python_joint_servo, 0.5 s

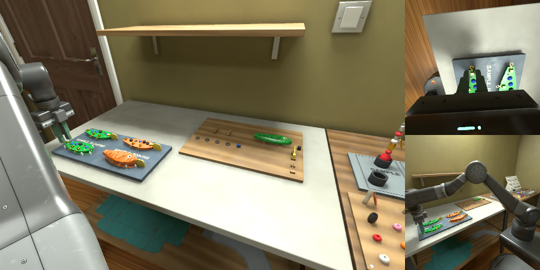R joints -63 59 41 0 81 -26, 433 585 50, 1 -1 -100, 100 -1 1, 14. Torso joints 338. Base. Camera 67 -121 421, 78 34 -53, 38 -93 -3
arm.servo_j([-1.099, 1.026, 0.710, -0.007, 1.406, -0.461])
arm.gripper.move(0.014)
torso.move(0.338)
base.move(0.000, 0.000, 0.000)

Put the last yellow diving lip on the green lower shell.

arm.servo_j([-0.983, 0.844, 1.004, -0.007, 1.295, -0.452])
arm.gripper.move(0.020)
